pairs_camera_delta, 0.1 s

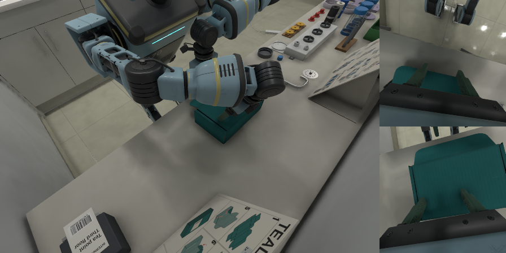R 143 -57 653, -26 29 92, 71 -59 39, 85. L 58 -183 767, 5 58 82, 70 -61 38, 69. Base. Camera 595, -5 -58 -81

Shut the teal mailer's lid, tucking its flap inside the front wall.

R: position x=+19 y=+5 z=-24 rotation rx=-2.9 ry=+2.0 rz=-1.9 grip=+1 | L: position x=-2 y=-4 z=-2 rotation rx=+0.2 ry=-0.1 rz=-0.1 | base forward=+0 left=+0 turn_left=+0.0
